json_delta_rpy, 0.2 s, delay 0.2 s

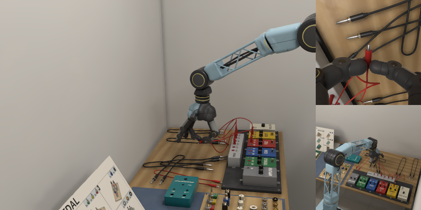R 754 -21 107, 5 -4 -100, 99 -15 6, 3, tips 0 -14 158, 30 97 176, 0 12 160, -30 94 176. Base. Camera 241 1500 722, 41 -87 -27, -91 -41 -5

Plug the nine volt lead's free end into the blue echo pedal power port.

{"arm": {"position": {"x": -7.8, "y": -0.1, "z": 1.6}, "rotation": {"roll": -4.5, "pitch": -1.1, "yaw": 14.6}, "grip": 0.00}}
